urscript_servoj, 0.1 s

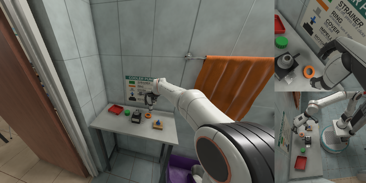R joints -15 8 95 -10 45 -15, 666 190 111, 1 1 -100, 96 29 1, 82, tips 21 14 176, 34 118 178, 9 118 178, -14 57 91, -31 56 82. Torso joints 311. Camera 31 173 586, 87 16 -46, 18 -98 0
servoj([-0.2611, 0.1407, 1.6587, -0.1673, 0.7919, -0.2614])
rq_move(101)
set_thumb([0.021, 0.014, 0.176])
set_index([0.034, 0.118, 0.178])
set_middle([0.009, 0.118, 0.178])
set_ring([-0.014, 0.057, 0.091])
set_little([-0.031, 0.056, 0.082])
set_torso([0.311])

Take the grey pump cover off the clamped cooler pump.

servoj([-0.3219, 0.1108, 1.6236, -0.3115, 0.8736, -0.0914])
set_thumb([0.021, 0.015, 0.176])
set_middle([0.009, 0.119, 0.177])
set_ring([-0.014, 0.057, 0.094])
set_little([-0.030, 0.056, 0.084])
